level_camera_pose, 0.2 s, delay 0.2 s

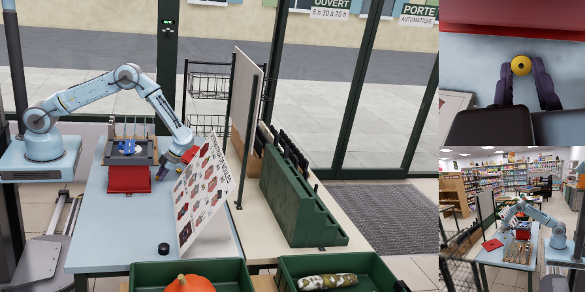R -170 806 1391, -43 88 -19, -42 -1 91, 24. Base. Camera 1625, 4 42 91, 100 -9 0
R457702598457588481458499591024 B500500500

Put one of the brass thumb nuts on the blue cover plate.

R457683598458589481458499591000
